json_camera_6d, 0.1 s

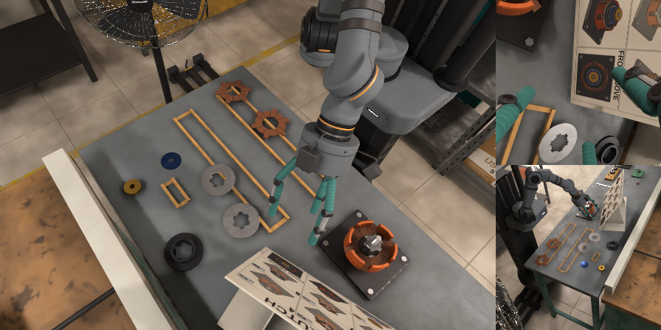R 106 112 677, -21 84 50, 30 54 -79, 100. Base. Camera 752, 3 -52 -85
{"arm": {"position": [0.106, 0.112, 0.677], "rotation": [0.930, 0.014, 0.368, 0.304, 0.538, -0.787], "gripper": 0.100}, "base": [0.000, 0.000, 0.000]}

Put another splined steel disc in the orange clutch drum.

{"arm": {"position": [0.055, 0.104, 0.688], "rotation": [0.953, 0.101, 0.287, 0.178, 0.582, -0.793], "gripper": 0.100}, "base": [0.000, 0.000, 0.000]}
